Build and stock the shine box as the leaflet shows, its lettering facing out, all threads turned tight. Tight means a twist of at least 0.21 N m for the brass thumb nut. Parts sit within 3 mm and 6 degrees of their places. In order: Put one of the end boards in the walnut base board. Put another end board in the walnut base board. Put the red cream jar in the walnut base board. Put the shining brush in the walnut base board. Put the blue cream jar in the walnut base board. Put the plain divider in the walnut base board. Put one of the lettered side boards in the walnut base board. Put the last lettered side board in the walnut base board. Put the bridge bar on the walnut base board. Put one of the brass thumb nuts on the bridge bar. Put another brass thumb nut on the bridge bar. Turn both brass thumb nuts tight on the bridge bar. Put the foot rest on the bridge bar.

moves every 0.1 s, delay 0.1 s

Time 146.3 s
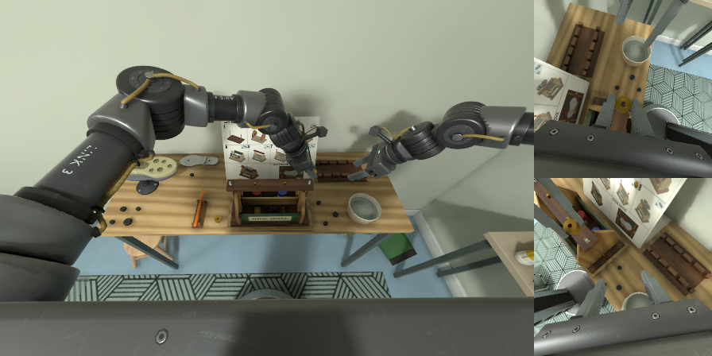C553 R573630355457586525550500587062e638543294 L539629352553585500501500400028e446551331

hold
L499504500
L500508500
L499514499
L499518499
L499518499
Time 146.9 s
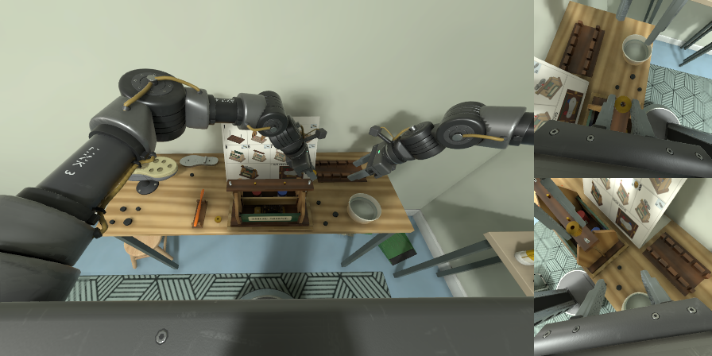C553 R573630355457586525550500587062e638543294 L539632352553585500501500400028e447553331

L500515499
L500512500
L500510500
L500507500
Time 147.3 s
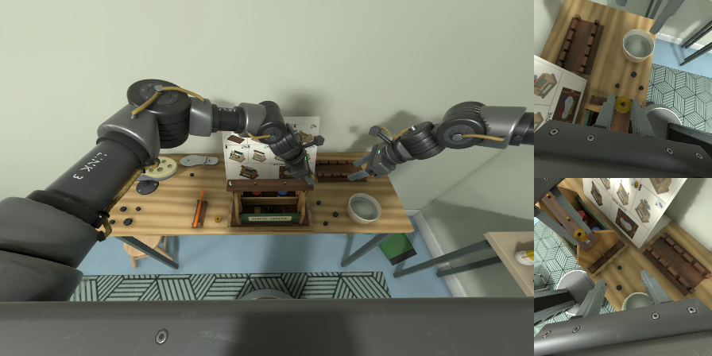C553 R573630355457587525550500587062e638543294 L539638352553585500501500400028e447557331

hold
L499502500
hold
hold
L500503500
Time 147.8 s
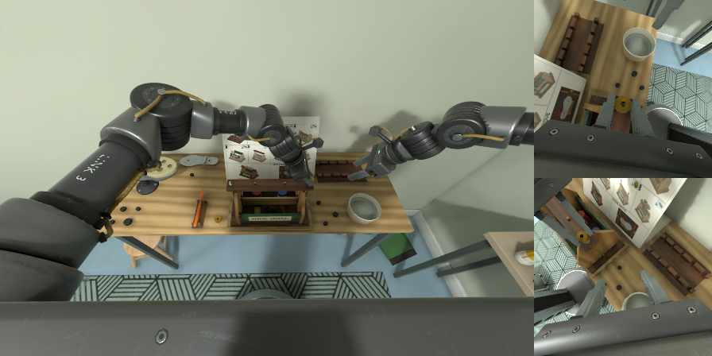C553 R573630355457586525550500587062e638543294 L538640352553585500501500400028e447559331

L500505500
L500507500
L500506500
L500504499
